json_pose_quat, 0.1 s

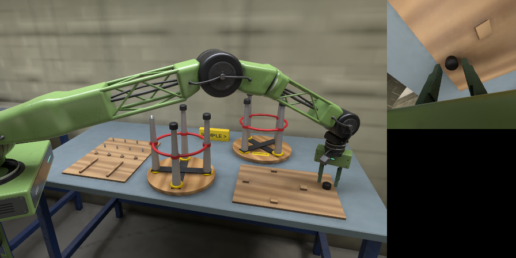R 1141 -177 21, -1 0 -100, -65 76 1, 44. Base. Camera 422 -827 584, 28 89 -37, 95 -31 -2
{"arm": {"position": [1.141, -0.177, 0.021], "rotation": [0.002, 0.344, -0.939, -0.002], "gripper": 0.044}, "base": [0.000, 0.000, 0.000]}

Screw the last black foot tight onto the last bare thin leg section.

{"arm": {"position": [1.141, -0.177, 0.007], "rotation": [0.001, 0.345, -0.938, -0.002]}}
